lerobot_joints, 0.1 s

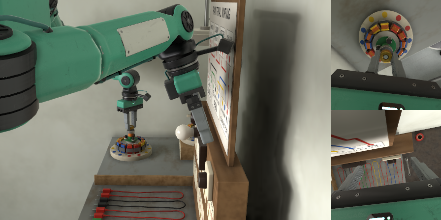R joints 70 54 -73 118 -118 86 -118, 573 -246 409, 35 0 -94, 0 -100 0, 110. L joints -28 66 -5 105 58 -65 -25, 337 534 128, 0 0 -100, -68 -74 0, 26. Torso joints 896. Base. Camera 502 -928 653, -1 96 -30, 100 1 1
{"right_j1.pos": 69.6, "right_j2.pos": 54.1, "right_j3.pos": -73.3, "right_j4.pos": 118.2, "right_j5.pos": -118.4, "right_j6.pos": 85.7, "right_j7.pos": -118.4, "right_grip.pos": 100, "left_j1.pos": -27.6, "left_j2.pos": 66.3, "left_j3.pos": -4.9, "left_j4.pos": 105.0, "left_j5.pos": 57.9, "left_j6.pos": -65.0, "left_j7.pos": -25.1, "left_grip.pos": 24, "t1.pos": 896.0, "forward.pos": 0.0, "left.pos": 0.0, "turn_left.pos": 0.0}

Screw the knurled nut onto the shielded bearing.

{"right_j1.pos": 69.6, "right_j2.pos": 54.1, "right_j3.pos": -73.3, "right_j4.pos": 118.2, "right_j5.pos": -118.4, "right_j6.pos": 85.7, "right_j7.pos": -118.3, "right_grip.pos": 100, "left_j1.pos": -26.0, "left_j2.pos": 71.1, "left_j3.pos": -10.5, "left_j4.pos": 105.1, "left_j5.pos": 60.2, "left_j6.pos": -60.6, "left_j7.pos": -49.1, "left_grip.pos": 14, "t1.pos": 895.8, "forward.pos": 0.0, "left.pos": 0.1, "turn_left.pos": 0.0}
